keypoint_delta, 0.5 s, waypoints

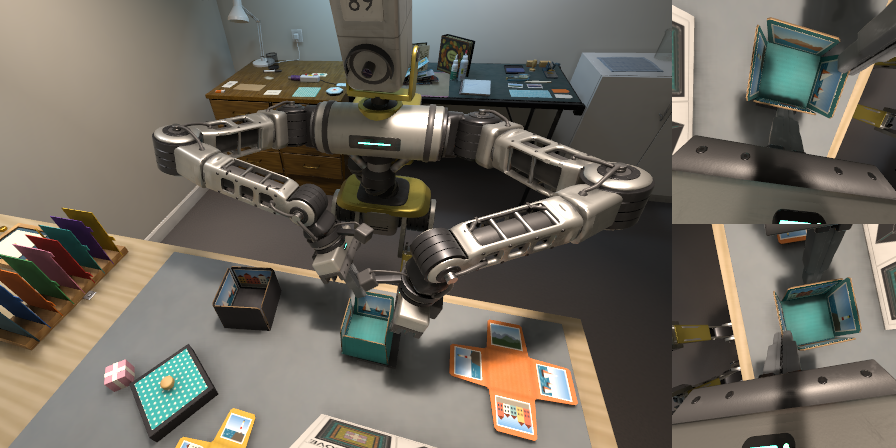R 11 542 388, 42 87 -26, -27 -16 -95, 1. L 75 551 312, -21 98 5, 26 0 96, 0. Base. Camera 634, -5 68 73, 100 7 0

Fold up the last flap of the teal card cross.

R499500494501499502503501511 L487547503454484513454485513 B500500500
